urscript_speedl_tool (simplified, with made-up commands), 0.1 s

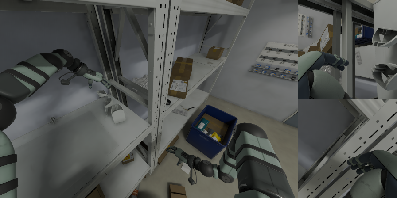R 155 696 259, -37 90 21, -59 -40 70, 81, tips 13 -10 103, 18 89 104, 3 90 105, -11 90 102. L -281 305 482, -15 93 32, -98 -9 -17, 81, tips 13 10 104, 20 -88 105, 5 -89 105, -8 -33 56. Base. Head -6 39. Camera 1546, 0 63 77, 100 0 0

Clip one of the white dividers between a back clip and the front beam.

right: speedl(in_tool([0.000, 0.000, 0.000, 0.00, 0.00, 0.00]), a=5)
right: rq_move(0)
right: set_thumb([0.000, 0.000, 0.000])
right: set_index([0.000, 0.000, 0.000])
right: set_middle([0.000, 0.000, 0.000])
right: set_ring([0.000, 0.000, 0.000])
left: speedl(in_tool([0.059, -0.072, 0.054, 0.00, 0.00, 0.00]), a=5)
left: rq_move(19)
left: set_thumb([0.000, 0.000, 0.000])
left: set_index([0.000, 0.000, 0.000])
left: set_middle([0.000, 0.011, 0.000])
left: set_ring([0.000, -0.010, -0.007])
set_base([0.000, 0.000, 0.00])
set_head([0.00, 0.00])
